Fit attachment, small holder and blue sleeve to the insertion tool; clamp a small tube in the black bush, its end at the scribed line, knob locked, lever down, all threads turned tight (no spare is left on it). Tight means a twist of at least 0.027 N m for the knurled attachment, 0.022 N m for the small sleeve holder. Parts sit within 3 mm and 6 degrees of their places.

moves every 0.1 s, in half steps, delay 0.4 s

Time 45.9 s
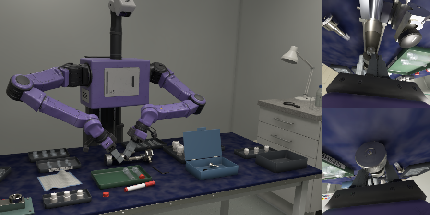C512 R453646631555580525458500591046e349562607 L459640633455587479541499409005e545590702

L534508427
L521522454
L504522493
L494514516
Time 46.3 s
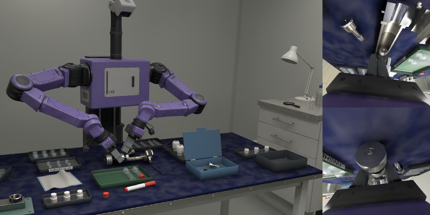C512 R453646631555580525458500591046e349562607 L458638635455587479541499409006e545589702

L493506520
hold
hold
hold
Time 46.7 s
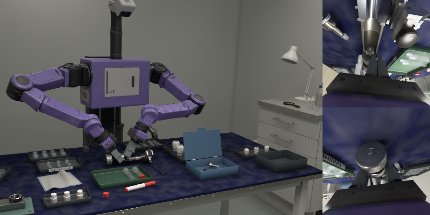C512 R453646631555580525458500591046e349562607 L460641629455587479541499409005e544590701

L497508510
hold
L495508512
L486508535e501510511
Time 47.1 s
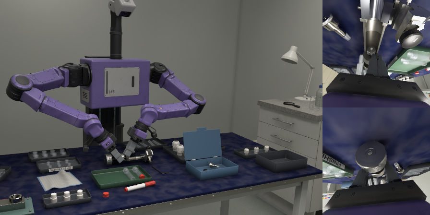C512 R452646632555580525458501591046e349562607 L460640630455586478541498409004e544590702

L474508564e506512521
L470498569e509508521
L476486556e508498509
R507502482 L503486497e501490490
L528486434e492486472
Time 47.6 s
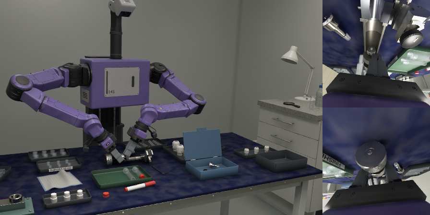C512 R452646632555580526457500590046e349562607 L459640631455586477542497409004e545591703

L532504422
L523520446
L506524487
L495516515
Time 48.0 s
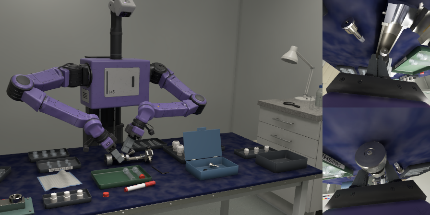C512 R453646632555580525458500591046e349562607 L457638637455587478541499409006e545590703

L493506520
L493506518
hold
hold
